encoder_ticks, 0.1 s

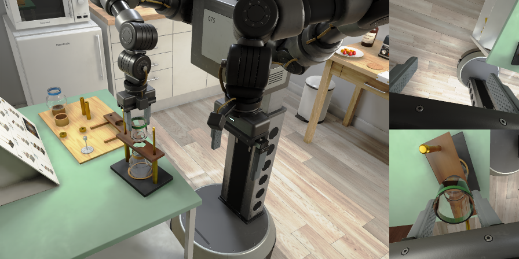R joints 109 -1 -111 100 -66 15 -80, 466 -4 221, 0 0 -100, -100 0 0, 55. L joints -31 136 32 105 -69 34 137, 472 431 379, 0 0 -100, 0 -100 0, 110. Torso joints 768. Base. Camera 881 794 820, -52 -64 -57, -79 61 5
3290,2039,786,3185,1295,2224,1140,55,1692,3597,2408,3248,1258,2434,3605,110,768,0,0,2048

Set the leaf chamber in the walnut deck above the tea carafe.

3281,2036,781,3183,1299,2213,1140,45,1692,3596,2408,3248,1257,2434,3605,110,768,0,0,2048
